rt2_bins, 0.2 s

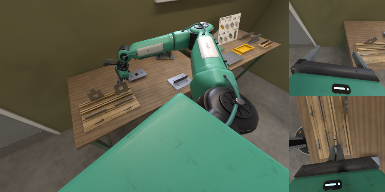R 558 -214 149, 7 33 -94, 98 -21 0, 5. L 556 356 299, 72 -28 -63, -40 -92 -5, 110. Base. Head -41 54. Camera 111 -48 626, 45 -39 -81, -65 -76 0

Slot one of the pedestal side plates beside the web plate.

0 126 114 129 128 128 119 255 128 128 128 128 128 128 0 128 128 128 128 128
